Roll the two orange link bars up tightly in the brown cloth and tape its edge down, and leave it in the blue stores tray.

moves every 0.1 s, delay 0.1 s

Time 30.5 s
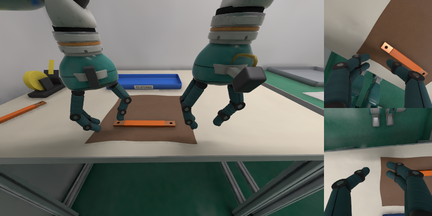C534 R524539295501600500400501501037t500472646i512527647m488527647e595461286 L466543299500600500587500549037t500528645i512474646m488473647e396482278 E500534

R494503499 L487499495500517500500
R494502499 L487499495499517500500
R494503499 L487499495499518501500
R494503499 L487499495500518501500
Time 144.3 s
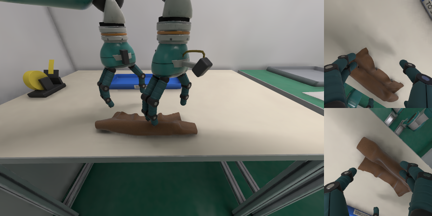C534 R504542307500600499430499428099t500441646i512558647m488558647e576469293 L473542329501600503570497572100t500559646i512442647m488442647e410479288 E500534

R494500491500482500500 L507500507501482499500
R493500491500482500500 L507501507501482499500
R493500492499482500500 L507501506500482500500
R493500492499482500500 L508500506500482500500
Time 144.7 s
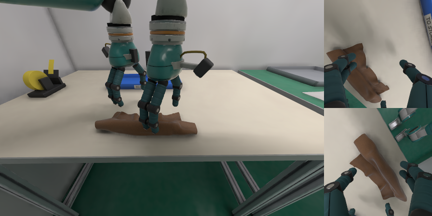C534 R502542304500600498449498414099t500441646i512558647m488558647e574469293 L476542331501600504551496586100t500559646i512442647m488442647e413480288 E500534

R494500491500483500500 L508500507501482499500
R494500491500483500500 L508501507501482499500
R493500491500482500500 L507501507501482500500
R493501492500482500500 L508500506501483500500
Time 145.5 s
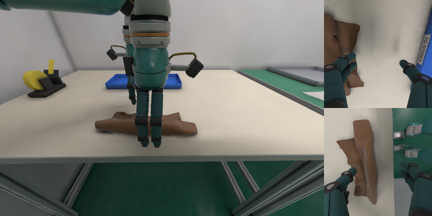C534 R495543297500600498498498400099t500441646i512558647m488558647e566469294 L484543337500600505503495600100t500559646i512442647m488442647e424482291 E500534

R485514500 L515510497
R489514500 L512509497
R494516500 L506508496
R498516499 L502508495
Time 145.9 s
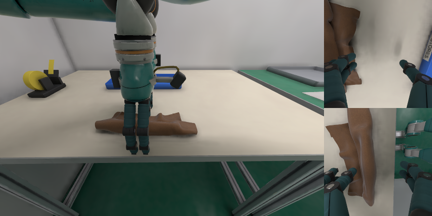C534 R489548297501600497499497400099t500441646i512558647m488558647e562473294 L489547336500600504502496600100t500559646i512442647m488442647e428484291 E500534

R500511496 L500507493
R500505493 L500507492
R500501493 L500506493
R500500495 L500506494
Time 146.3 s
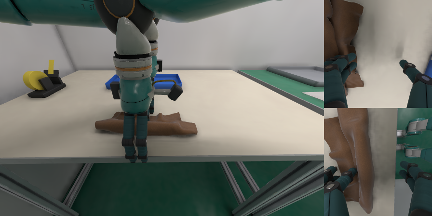C534 R489553295500600497498497400099t500441646i512558647m488558647e561476294 L489550333500600504502496600100t500559646i512442647m488442647e427486291 E500534

R500500497 L500506496
R500500498 L499506498
L500504499
Rt500501500 L500502500501500500500
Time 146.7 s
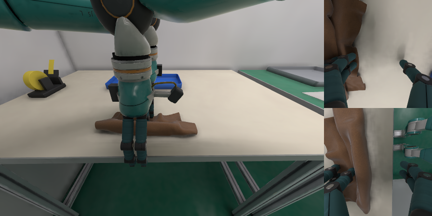C534 R488551293500600498499498400101t500440646i512558647m488558647e560474294 L489551331500600504501496600100t500559646i512442647m488442647e426485289 E500534

hold
L500501500500500500500
Rt500502500 L500501500
hold
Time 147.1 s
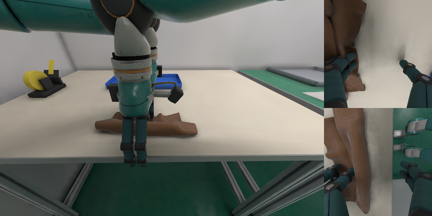C534 R488551293500600498499498400101t500440645i512558647m488558647e560474294 L489551331500600505501495600100t500559646i512442647m488442647e426485289 E500534

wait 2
Rt500502500
L500502500m500500499
L500504500
hold
L500505500
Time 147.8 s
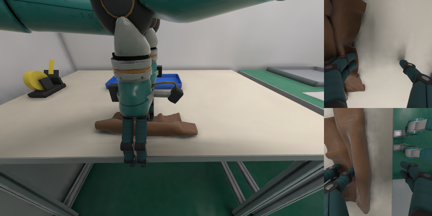C534 R488551293500600498499498400100t500440645i512558647m488558647e560474294 L489551331500600504501496600100t500559646i512442647m488442646e426486289 E500534

Rt500502501
Lm500501501
hold
hold
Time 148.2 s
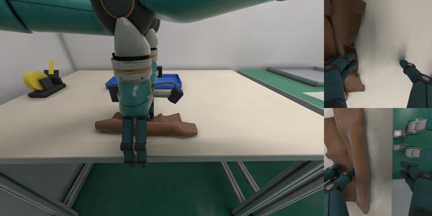C534 R488551293500600498499498400100t500440645i512558647m488558647e560474294 L489551331500600504502496600101t500559646i512442646m488441646e426486289 E500534

Rt500503500
R500499499
R500499497 Li500501501
R500500496 Lm500502502
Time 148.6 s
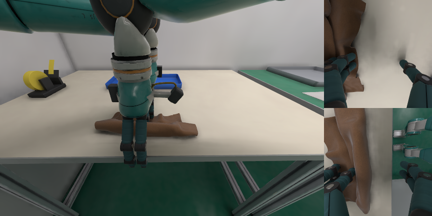C534 R488551293500600498499498400099t500441645i512558647m488558647e560474294 L489551331500600503502497600101t500559646i512442646m488441646e426486289 E500534

R500500495
R500500495
R500500495
R500500495t500501501
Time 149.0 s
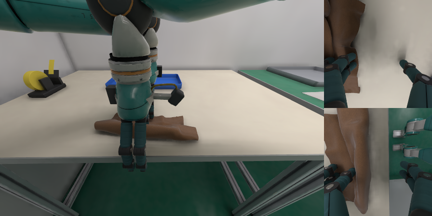C534 R488551291500600498499498400099t500441645i512558647m488558647e560474294 L489551331500600503502497600100t500559646i512442647m488442647e426486289 E500534

R500500495499500501500 Li500501500
R500500495
R501500495
R500500496t500503500
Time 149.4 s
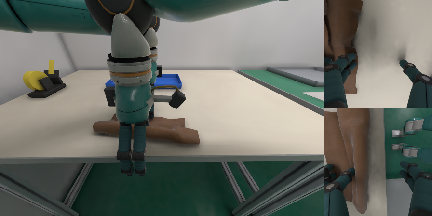C534 R488551288499600497499497400101t500439646i512558647m488558647e561474294 L489551331500600503502497600100t500559646i512442647m488441647e426486289 E500534

R500500498t500504500
Li500500499m500502500
Rt500505500
Lm500503500
hold
